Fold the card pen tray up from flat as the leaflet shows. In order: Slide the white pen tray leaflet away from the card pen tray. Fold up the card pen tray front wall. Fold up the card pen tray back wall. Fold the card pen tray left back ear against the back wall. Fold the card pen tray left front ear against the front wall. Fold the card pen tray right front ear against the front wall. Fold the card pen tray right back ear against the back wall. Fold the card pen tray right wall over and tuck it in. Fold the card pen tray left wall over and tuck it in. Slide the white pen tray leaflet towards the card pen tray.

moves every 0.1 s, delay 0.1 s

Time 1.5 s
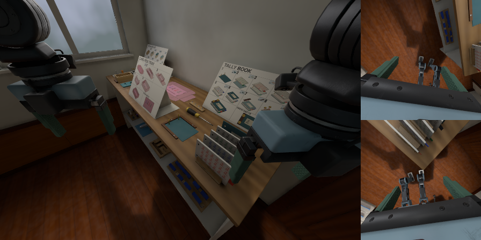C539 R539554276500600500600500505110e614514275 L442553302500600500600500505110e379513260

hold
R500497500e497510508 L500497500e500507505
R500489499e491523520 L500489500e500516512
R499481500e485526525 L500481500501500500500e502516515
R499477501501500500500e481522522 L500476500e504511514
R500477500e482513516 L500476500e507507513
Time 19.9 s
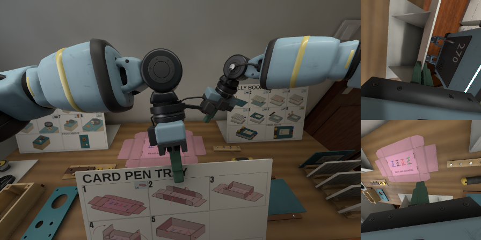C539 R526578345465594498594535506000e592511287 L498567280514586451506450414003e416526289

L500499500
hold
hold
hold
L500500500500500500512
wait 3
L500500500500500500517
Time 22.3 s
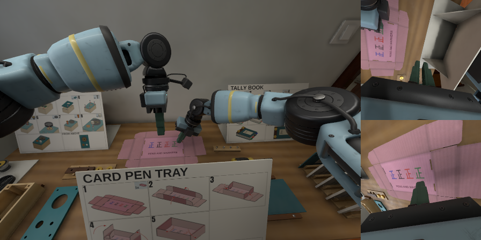C539 R497617351458591497590543505000e568540300 L483572318502597474506474404008e418526289

L494550504504500500500
L497551498
L499550495502500500503e493522501
L498550494502500500503e493521500
L498547494502500500490e495520500
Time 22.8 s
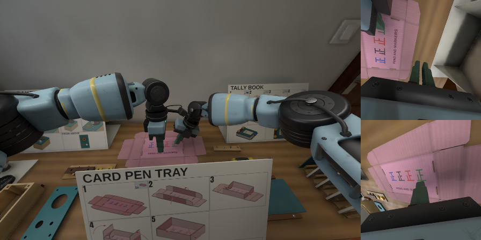C539 R496618351457590498590543505000e568540300 L480599319501598480506480402011e414539290

L498542495502500500500
L499533496
L499526497501500500500
L500518498
L500508499
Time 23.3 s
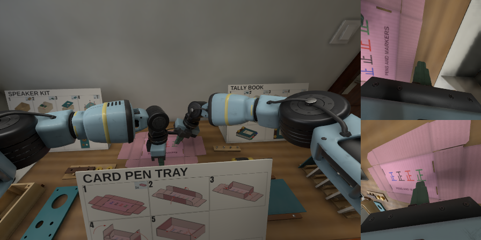C539 R496618351457590498590543505000e568540300 L479618317501598482506482402000e413547290

hold
hold
R500508500 L500509500
R500517501 L499518500
R500521501 L499519501
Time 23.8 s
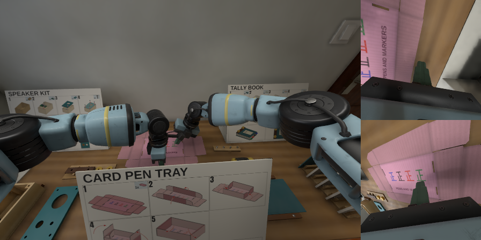C539 R496620351457590498590543505000e568543301 L479621317501598482506482402000e413550290

R500519501 L500513503
R499512500 L500507505
L500502509
L499497510
L499492508e501492501
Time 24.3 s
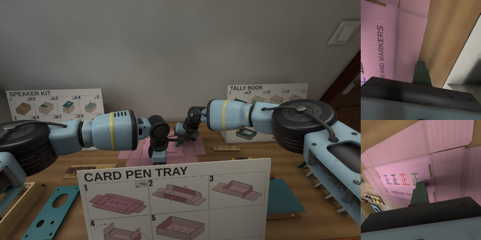C539 R496624352456590498590544505000e567546301 L479626319500598482505482402000e415552291

L500484509
L500482510
L501490504
L501502495
L500512493
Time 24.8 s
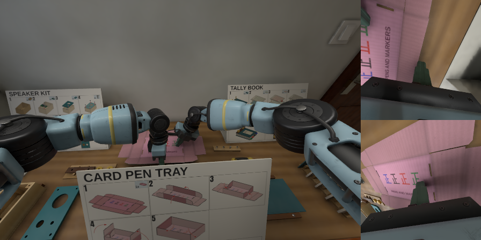C539 R496624352456590499590544505000e567545301 L479620320500598482505482402000e414549291

L500516495
L500511502502500500500
L500503507503500500500
L500494509505500500500
L499488509506500500500
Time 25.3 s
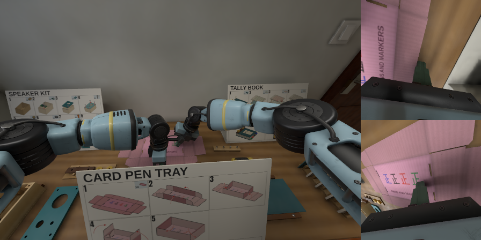C539 R496624352456590499590544505000e567545301 L479625319500599485506485401000e414551291

L499484513508500500500e497485500
L499484518508499500500e498485500
L499485527509499498500e497489499
L499488535510499495500e497494499
L498498539509500493500
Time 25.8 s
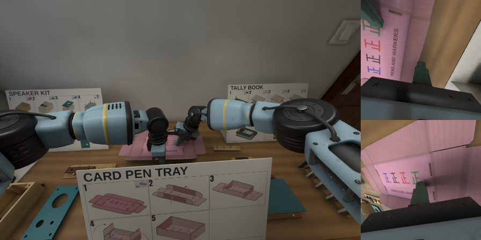C539 R496624353456590500590544505000e567545301 L479616327502600498505498400000e412544291

L497509537506500492500
L497510526504500493500
R499511496 L498506515503500496500
L499497503502500498500
L499487496
